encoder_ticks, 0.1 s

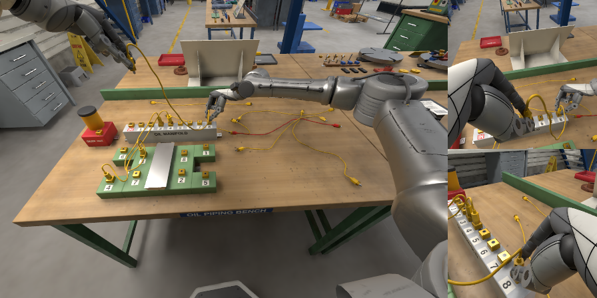R joints 77 50 -77 90 99 -32 31, 733 -45 105, -21 49 -85, 87 49 6, 0, tips 17 40 133, 17 63 136, 7 49 68, -11 47 60. L joints 98 81 -69 127 88 -56 88, 594 144 381, 0 -52 -86, -100 0 0, 1, tips 16 -38 135, 17 -63 136, 7 -49 67, -11 -47 60. Torso joints 683. Base. Head -9 46. Camera 134 -11 532, 69 -11 -72, -15 -99 0
2927,2611,1170,3074,3171,1688,2397,0,17,40,133,17,63,136,7,49,68,-11,47,60,3168,2967,1260,3488,3046,1406,3045,1,16,-38,135,17,-63,136,7,-49,67,-11,-47,60,683,0,0,2048,1949,2570

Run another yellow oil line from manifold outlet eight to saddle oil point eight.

2928,2610,1165,3075,3165,1687,2401,0,17,47,131,18,54,134,7,49,68,-11,47,60,3168,2968,1260,3488,3046,1406,3045,0,25,-57,128,20,-44,129,7,-49,67,-11,-46,60,683,0,0,2048,1949,2570
